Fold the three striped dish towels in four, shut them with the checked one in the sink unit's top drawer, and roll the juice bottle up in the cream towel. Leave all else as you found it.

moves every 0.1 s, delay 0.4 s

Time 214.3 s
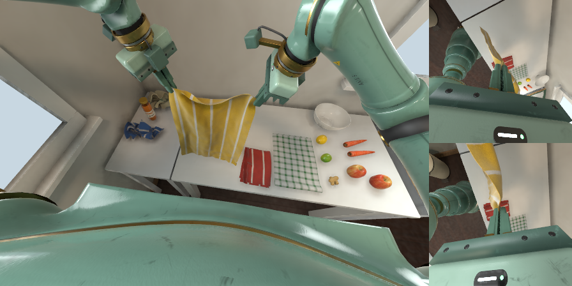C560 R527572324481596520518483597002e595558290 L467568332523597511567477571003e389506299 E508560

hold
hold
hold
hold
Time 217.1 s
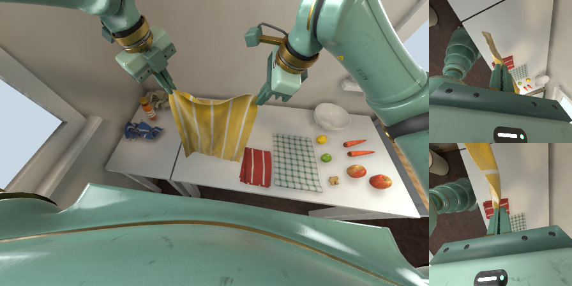C560 R527572324482596520517483597002e596555290 L467569332522597510567477571003e389507298 E508560

hold
hold
hold
hold
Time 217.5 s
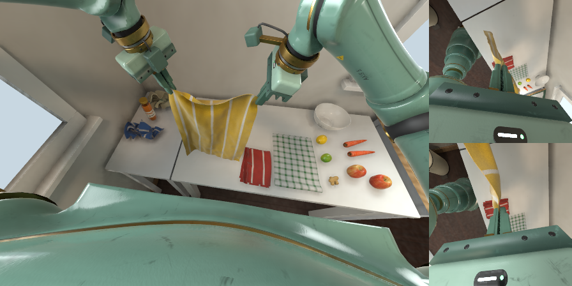C560 R527572324482596520517483597002e596555290 L467569332522597510567477571003e389507298 E508560

hold
hold
hold
hold
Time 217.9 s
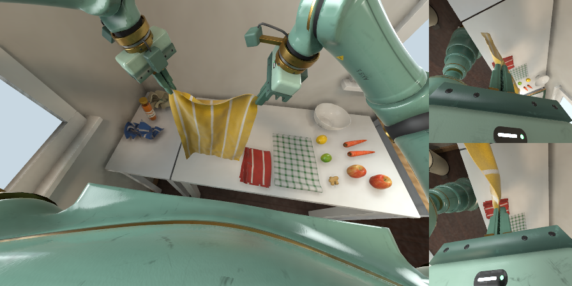C560 R527572324482596520517483597002e596555290 L467569332522597510567477571003e389507298 E508560

hold
hold
hold
hold
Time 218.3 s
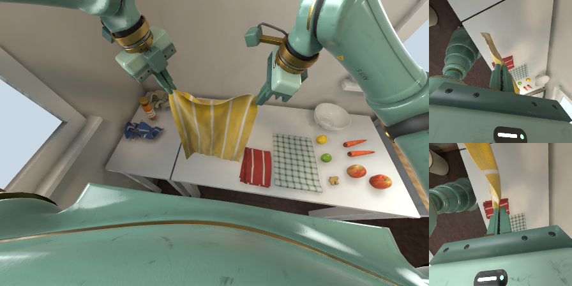C560 R527572324482596520517483597002e596555290 L467569332522597510567477571003e389507298 E508560

hold
hold
R496503488496499499500e498497502 L493505489497500503500
R493506477492499497500e499493503 L486512478494500505500
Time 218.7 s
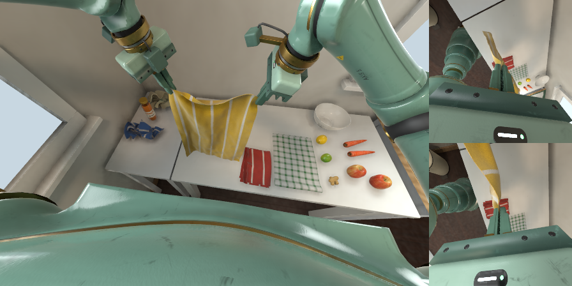C560 R527572324482596520517483597002e596555290 L467569332522597510567477571003e389507298 E508560

R492506472490499496500e498489504 L483514474493500505500
R492506472490500497500 L482514474493500506500
R492506472490500497500 L484513474493500506500
R493506472489499497500 L486512474493501506500
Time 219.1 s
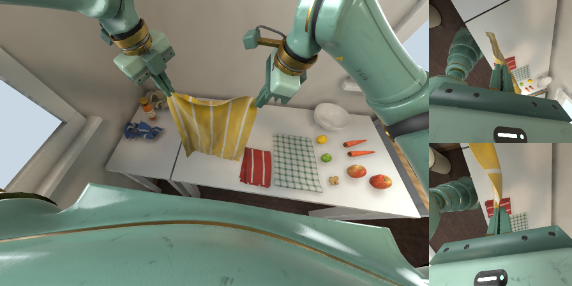C560 R526573320483597516516486598002e595554290 L465570329520598508567481571003e388507298 E508560

R494505472490499499500 L489509473493501504500
R494505472490500501500e499504500 L492508472492500502500
R495505472490500501500e500507499 L494507471492500501500
R496505472490499501500e500507499 L495506471492500502500
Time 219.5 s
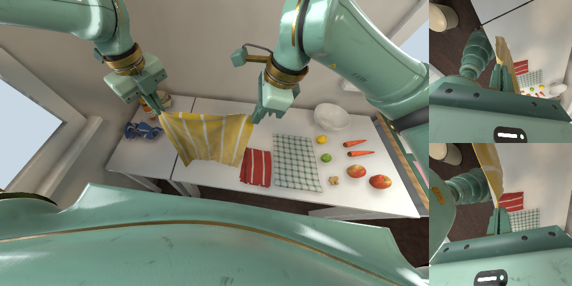C560 R523576309488599502516500599002e595550292 L458577318512599498569493572003e385508296 E508560

R496505471491499502500 L496505472493501502500
R496506472491499502500 L497505472493501501500
R497507474490499501500 L497506474493500501500
R497508478491500501500 L496508478493500501500
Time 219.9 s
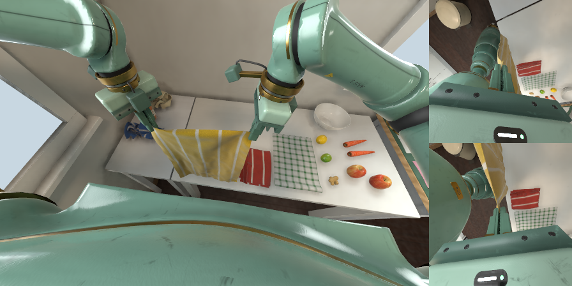C560 R521578297488599488515514598002e594550293 L455580306509599487569503572003e383509294 E508560

R498512484494500501500 L497512484
R499515490 L499515490498499501500
R500518495e499518494 L500517495499498501500
R500519497e499520493 L500519497e502506505
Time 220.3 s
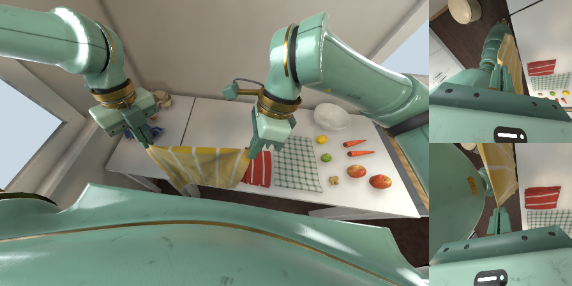C560 R519581285486596474513527595002e594553292 L453583295507597478569512571003e381510293 E508560

R500520498e499520492 L500520498501498500500
R500520499 L499519499
R501518501 L500517501500498500500
R501516504 L500516504500498501500
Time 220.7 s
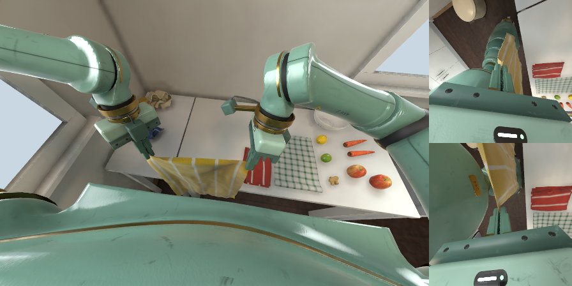C560 R518588282485595471513531594002e594559290 L453590291506596474568515572003e381513294 E508560

R502512510502500499500 L501512510501498501500
R503509515503500499500 L502509515502497500500
R503506519504500500500 L503506519503496500500
R503504521504500500500e499504498 L503505521503497500500
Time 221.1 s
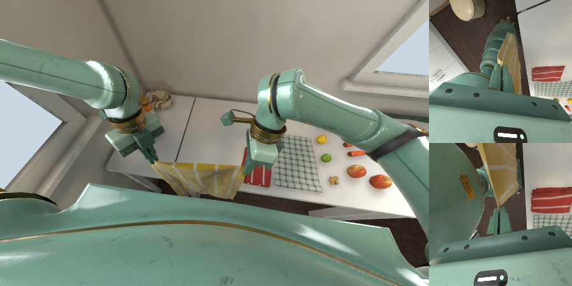C560 R518596282485595471513531594002e594567286 L453598291507597475566515574003e383517297 E508560

R503503522504500499500e498504499 L503503522503497500500
R503504522504501499500 L503503522503497500500
R503504522504501500500 L503504522503497501500
R504504522504500500500 L503504523503496501500
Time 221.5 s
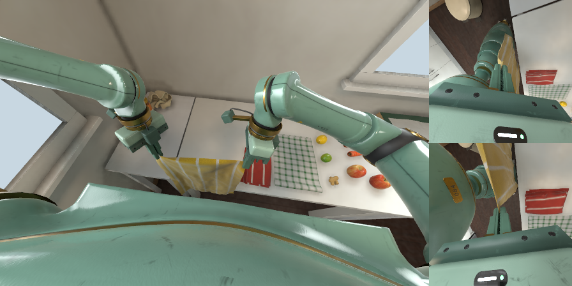C560 R519600289486596475513527595002e594569285 L454602298507597478563513577003e385519299 E508560

R504504522504500499500 L503503523503496500500
R503503522504500499500 L503503522503497500500
R503503521505500500500 L503504521503497500500
R504503521505500500500e495507499 L503504522503497500500
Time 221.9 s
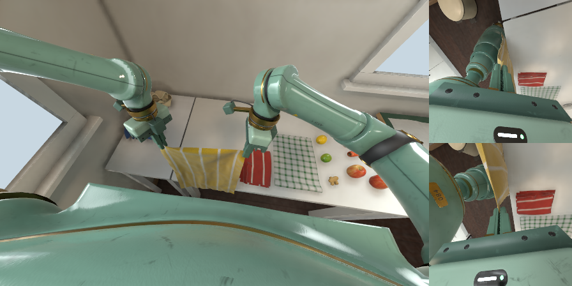C560 R521602297487597479514522596002e593571285 L455604307507598481560511580003e387519302 E508560

R504504521504500499500 L503503522503497500500
R503504521504501499500 L503504521503497500500
R503503521504501499500 L503504521504497500500
R503503521505500500500 L503503522504497499500
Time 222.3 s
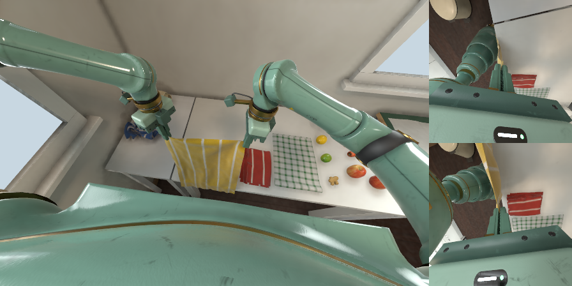C560 R522604307487598485514517598002e592571285 L456605316508599485555508583003e390520304 E508560

R503503521505500500500 L503503522503497499500
R503504521504500499500e491508500 L503504521503497500500
R503504521504500499500 L503503521504497500500
R503504521505500499500 L502503521503497500500
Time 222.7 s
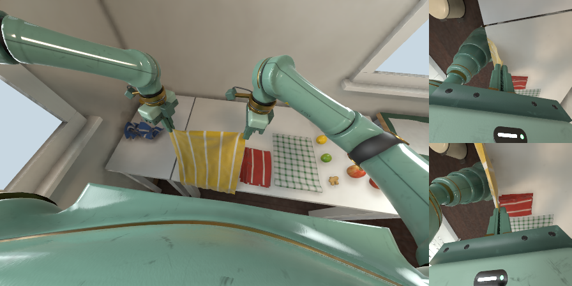C560 R524605317489599491515511598002e589573286 L458607327509599490551504586003e393521306 E508560

R503503521505500500500 L502504520503497500500
R503504520504500500500 L503505520503497500500
R503506519 L503505520502497500500
R503507519 L503506520501497500500
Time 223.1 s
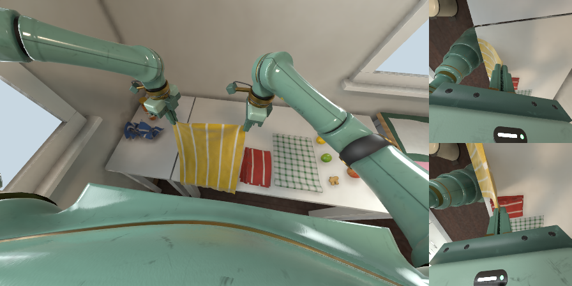C560 R525607327489599497515505599002e585576286 L459608336510599495548500588003e396522309 E508560

R503507518 L503507519501497500500
R503507518e487505501 L502507518500496500500
R502507518 L502507518500496500500
R502508517 L502508518500497500500
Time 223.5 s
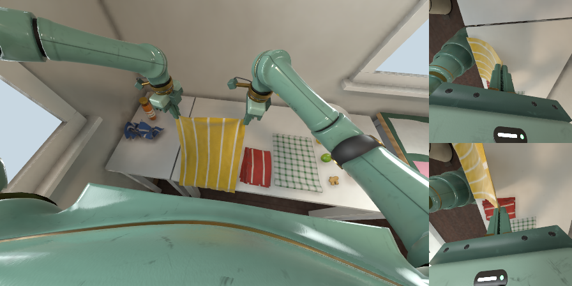C560 R526609336489599500515501599002e581577287 L461611345510599498543498590003e400524311 E508560

R503509517 L502510517501497500500
R502512515502500500500 L502512515501496500500
R502516513504501499500 L502515513503496500500
R502519510505501499500 L502519510504496499500
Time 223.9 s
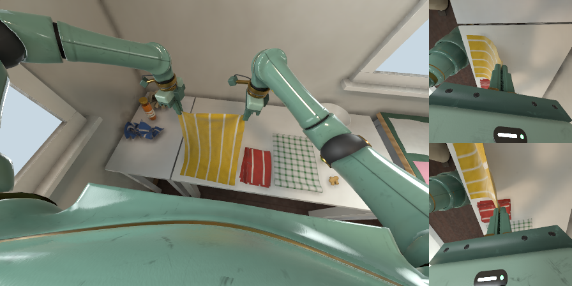C560 R527613344489599500515501599002e576579288 L462614353510599498539498592003e404528314 E508560

R502523508506500499500 L501523508506496499500
R501525507507500499500 L500525507506495499500
R500526506507500499500 L500526507506495499500
R501526506507500500500 L501526506506496499500
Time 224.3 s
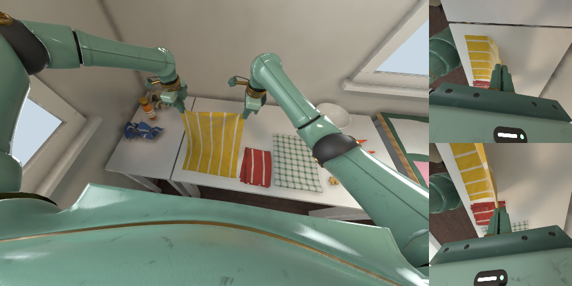C560 R528619350490599503516498599002e571579288 L463620360510599501534496594003e409532316 E508560

R501526505506500500500 L501526506506496499500e506512501
R501525505506501499500 L501524506506496498500e506512501
R500515503 L500514503
R500505501502500500500 L500505501
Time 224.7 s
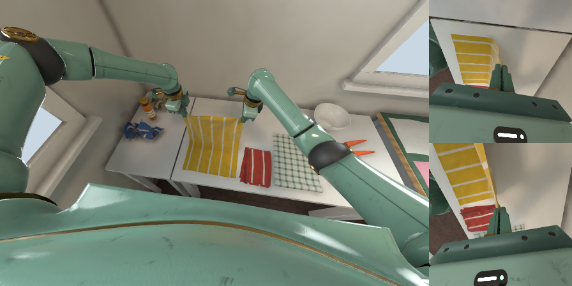C560 R529630353492599512515490598002e570584285 L463631363511599509527488596003e411538317 E508560

hold
hold
L500499499
hold
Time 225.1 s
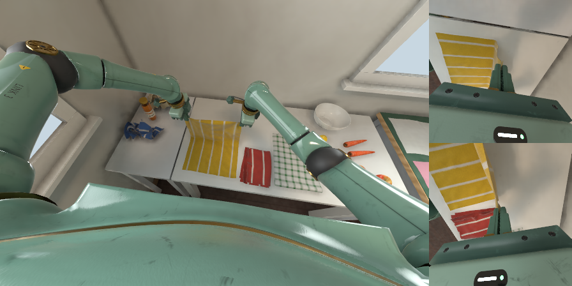C560 R529638355493598518516483597002e569587282 L464640365513598515523482596003e413543317 E508560

hold
hold
hold
hold
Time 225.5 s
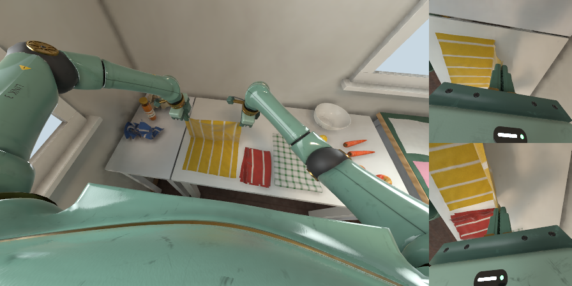C560 R529638355492598518516483597002e570587282 L464640365513598515523482596003e413544317 E508560

hold
hold
hold
hold
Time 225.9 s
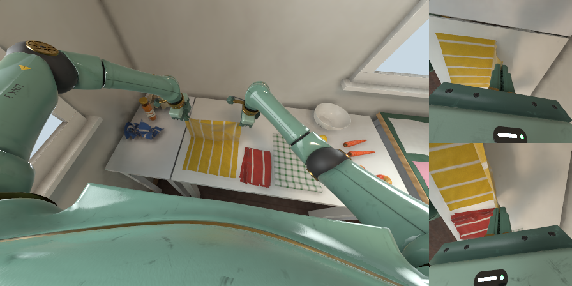C560 R529638355492598518516483597002e570587282 L464640365513598515523482596003e413544317 E508560

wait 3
R499505492502500499500 L498505494502499501500e494504497
R498512485504500498500 L497511487504498501500e491509496
R498515481505501498500 L497513484505498500500e488511494
R497514481505501498500 L497512485505498500500e486513492
R498514482504500498500 L496512485505498500500e487516492
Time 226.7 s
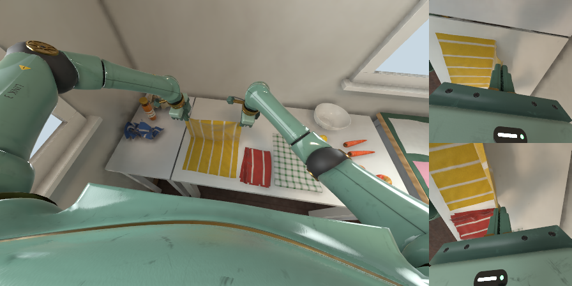C560 R529638355493598519516483597002e570587282 L464640365513598516523482596003e413544317 E508560

R498515482504500498500 L496513485505498500500e486518490
R498515482505500498500 L497513484504499500500e485526486
R498514482505500498500 L499513484504499501500e480542476
R498514482504500498500 L497513485505498501500e480551468
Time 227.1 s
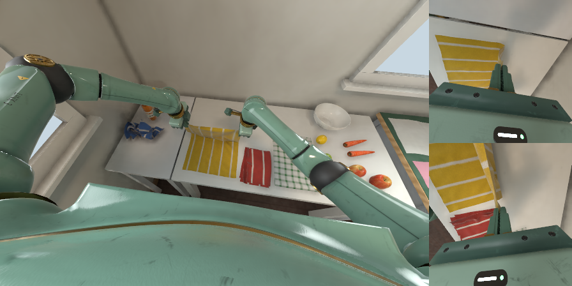C560 R528645347496597526516475596002e573593276 L462646359512597523520475595003e408548315 E508560

R498515482504501498500 L495513486506498500500e484548466
R498515484504500498500 L495513487506499500500e489537469
R498516484504500499500 L496515486505499500500e493530473
R499516485504500499500 L497516486504499500500e496525476
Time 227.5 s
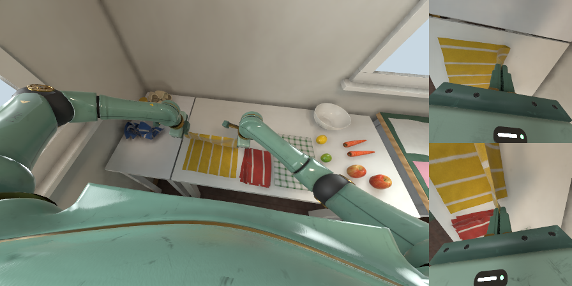C560 R527651340499595532515469594002e575598268 L461651352510595529518470594003e401560308 E508560

R499516485504500499500 L498517485504500500500e497522477
R499516486504500499500 L498517485504500500500e498520478
R499516486504500500500 L498517485504500499500e498519478
R499517485504500500500 L498516486504500499500e499517478
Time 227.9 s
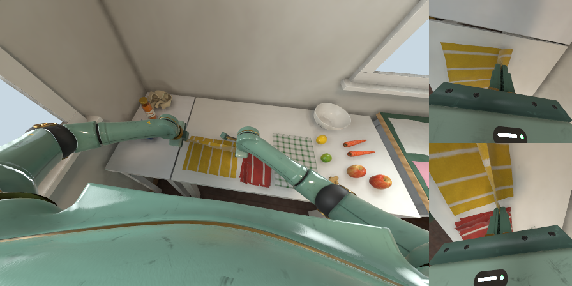C560 R526657334500593537515464592002e577601262 L460656347510593535517464592003e396577296 E508560

R499516485504500499500 L499516485504500500500e500516478
R500516486504500499500 L499516485504500500500e501515478
R500517486504500499500 L498517485505500500500e501515478
R499516486504501499500 L498516486505500499500e501514478
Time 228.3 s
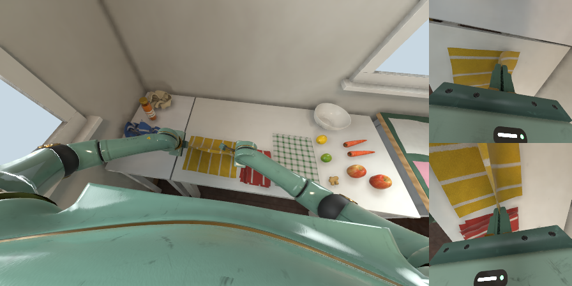C560 R525664328501591542515458590002e578604256 L458664341511591540516459590003e395586286 E508560

R499515486504501499500 L499515486504500499500e502513479
R499514487503500499500 L499514487503500500500e503511481
R500513487502500500500 L499514487502500500500e503510481
R500513487502500500500 L499513487502500500500e504510479
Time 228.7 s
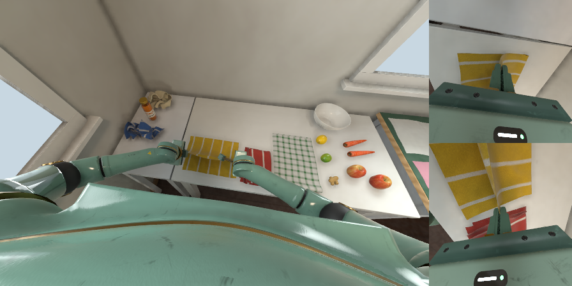C560 R524672321502588548514452587002e578606251 L457672335511588546516452586003e395592277 E508560

R499513487 L498512487502500500500e504510478
R499512487501500499500 L498512487e505510478
R499511489501500499500 L499511488502500500500e505509480
R500507493 L499506492e503505487
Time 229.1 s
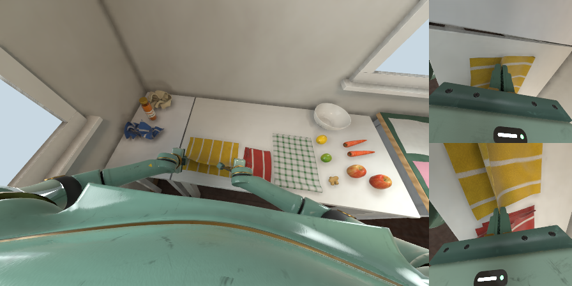C560 R523677316503586551515449585002e577608247 L457677330512586549515449585003e396597268 E508560

R500502497501500500500 L499502497
hold
hold
hold
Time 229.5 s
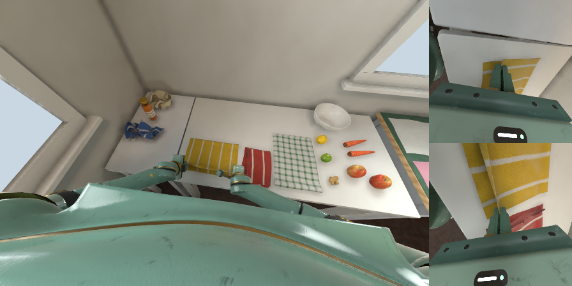C560 R523683310503585553514447584002e576609243 L456682324512585552516447583003e398601259 E508560

R501500500495500501510 L500499499495501501510e501500502
R501499499490500501514 L500499499490502502513e503501504
R499498499488500502500 L501499499489502502500e505502505
R499499498488500502505 L500499498489502503505e506502505
R499500497488500502500 L499500495488503503500
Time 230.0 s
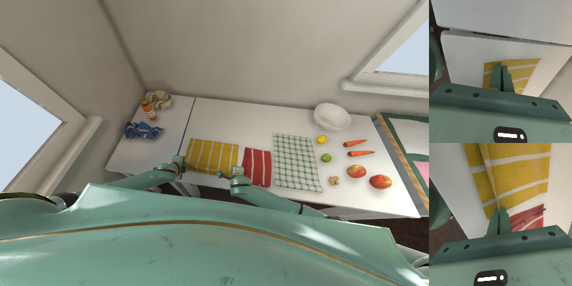C560 R523683310503585553514447583002e576609243 L456683324512585552515447583003e398601258 E508560

R499501494488500502504 L499501492488503502505
R499501492488499502500 L499501491488503502500
R499500492487499502505 L499501491488503502504
R499500492487500502500 L499500491487504503500
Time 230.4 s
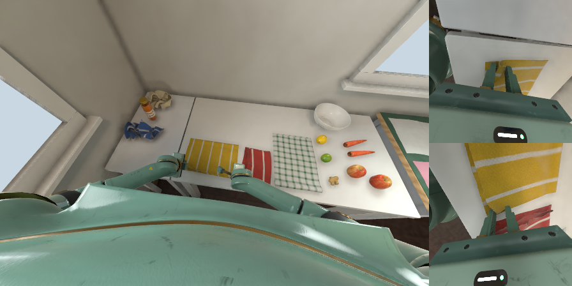C560 R523683309501592539515461591021e577608246 L456682323510592538520460590021e400602260 E508560

R498500492488500502500 L499500491488504503500
R498500491491500501500 L499500490491504502500
R499500489494500501500 L498500487494504501500
R499500487495500500500 L497500487495504501500
